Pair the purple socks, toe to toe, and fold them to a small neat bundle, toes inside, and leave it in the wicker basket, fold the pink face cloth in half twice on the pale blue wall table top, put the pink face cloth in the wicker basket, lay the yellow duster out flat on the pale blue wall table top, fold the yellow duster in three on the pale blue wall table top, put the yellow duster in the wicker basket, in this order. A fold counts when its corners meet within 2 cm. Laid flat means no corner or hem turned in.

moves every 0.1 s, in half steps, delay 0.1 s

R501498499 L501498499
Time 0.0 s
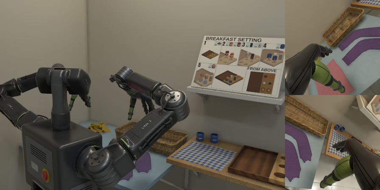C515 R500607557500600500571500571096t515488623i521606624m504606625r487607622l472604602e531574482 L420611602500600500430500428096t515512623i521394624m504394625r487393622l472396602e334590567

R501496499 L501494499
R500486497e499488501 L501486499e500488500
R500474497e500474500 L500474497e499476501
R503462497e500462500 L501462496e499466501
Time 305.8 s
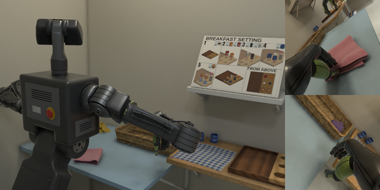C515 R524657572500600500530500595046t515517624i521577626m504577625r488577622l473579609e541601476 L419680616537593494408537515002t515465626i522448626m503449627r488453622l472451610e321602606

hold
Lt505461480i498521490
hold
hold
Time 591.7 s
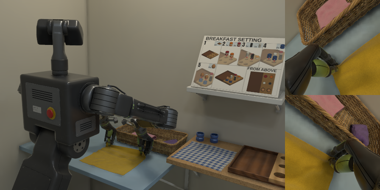C515 R504682616491599486553517583000t517549621i523556626m504552624r488550622l472552609e529604537 L456681648490599486446483417000t517460625i522448626m506451626r488451622l472449609e372606629

R503498503506502497500t499481504i498506499m500509501r500508499l500509500 L501498501506500497500t498510499i499487500m499487500r500492499l500490500
R504500504508500494500t500482503i498506500m500507501r500508500l500506500 L503498506510500495500t499512501i499489499m499489501r500491500
R505500507518500489500t500494501i499503500m500502500r500504500l501503499 L506498508518500489500t500505500i500495499m499496500l501496499
R508498510525500485500 L508498512525500485500t500501500i500500499
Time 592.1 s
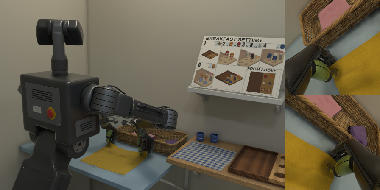C515 R505682618495600492554510583018t515530624i521562625m504563626r488561621l472563610e529605536 L457682649494600492446490416018t515470624i521436625m504437625r488439621l472438609e371607628

R508496510526500483500t500502500 L509496511526500483500t500499500i500502500
R508492510526500483500 L508494510526500483500
R503478506522500488500e502504491 L504478504522500488500
R500460497515500492500e510490492 L500462497515500492500
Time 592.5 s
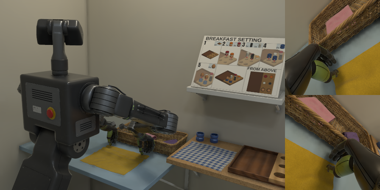C515 R507681621506599509554489583017t515530625i521563625m504563625r488563621l472565609e529608534 L459681652506599509446511416017t515469624i521437625m504437625r488437621l473435609e368611626

R491454483e514484491 L491456483
R483460468500500500500e515484489 L483460468500500500500
R472464456493500505500 L475464456492500503500
R471470449489500506500 L471470449489502506500
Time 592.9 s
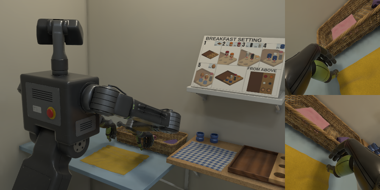C515 R506673618509598515554482583017t515531625i521563625m504563625r488563621l472565609e532605532 L457673650509598516447518417017t515469624i521438625m504437625r488437621l473435609e364609626

R474476457490500505500 L474476457490502508500e485482505
R482484470492500503500 L482484470493500505500e492482506
R491492483494500503500 L491492483496500502500e497492503
hold
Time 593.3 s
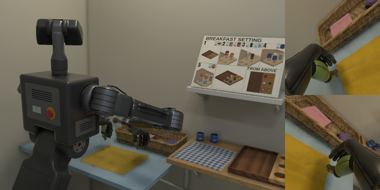C515 R499667609505600508554490583017t515531625i521563625m504563625r488563621l472565609e534603529 L451667640506599509446510416017t515469624i521438625m504437625r488437621l473435609e359605627

L500498497
hold
R498498496t500494500i500506501m500506500r500507500l500507500 L498498496t500507500i500493500m500494500r500493500l500493500
R492502482499500501500t500486500i500514501m500514500r500514500l500513500 L489500482499498501500t500514500i500485500m500486500r500486500l500487500
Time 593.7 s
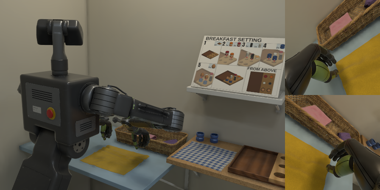C515 R500668609505600508554491583017t515531625i521563625m504563625r488563621l472565609e534603529 L451668640505600508446510416017t515469624i521438625m504437625r488437621l473435609e359605627

R486506462497498503500r500513500l500513500 L479506464497498503500l500487500
R477510442494498503500e509504478 L468510443494498503500
R471514425494498503500e507508474 L460514425493498505500
R467516418493498505500e509510470 L455516419492498506500r500499500
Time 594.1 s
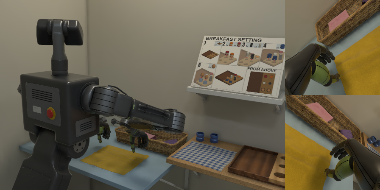C515 R496669601503600505554494584043t515518625i521576626m504576625r487576621l472578609e535604526 L447669633504600506447507416044t515482624i521423625m504424625r488424621l473422609e357606626

R467518418493496505500 L454518420492498506500
R474526436494498503500 L463526437493498505500
R482536457494498503500 L475534459494500503500
R492538479 L488538478
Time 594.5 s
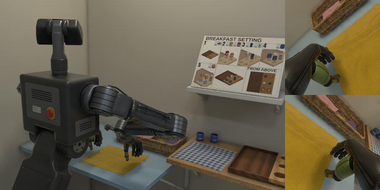C515 R489675584500600501552499585045t515517625i521577626m504577625r487577621l472579609e536609518 L436675616500600500448500414045t515483624i521423625m504423625r488423621l473421609e352611622

R497532494 L495532493
R499518499 L499518499
hold
L500498497
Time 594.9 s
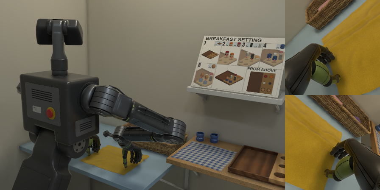C515 R488681582499600500552501586045t515517625i521577626m504577625r487577621l472579609e535611518 L435680614499600499448499415045t515483624i521423625m504423625r488423621l473421609e352613621

hold
R500500500
R501506501 L501504501
R500512503 L502510504
R499512501500502500500 L500510503
